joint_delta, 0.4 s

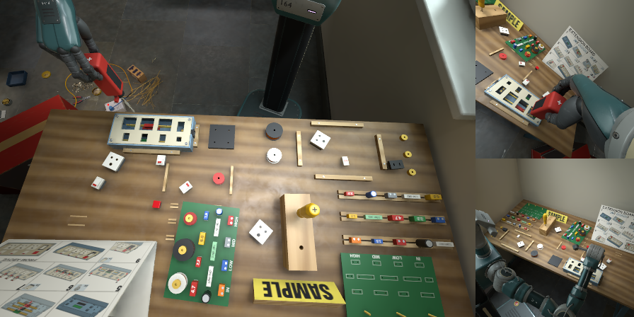R joints 65 71 -34 97 89 -84 -5, 531 -346 263, 2 2 -100, 90 44 3, 35, tips 14 20 124, 23 70 126, 5 71 125, -10 43 56, -21 42 51. Torso joints 643. Base. Camera 734 94 667, -30 -12 -95, -40 92 1

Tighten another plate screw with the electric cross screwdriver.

R524516465434445524536485t505542483i498479493m500478491r500500500l500500500 T498 B500500500
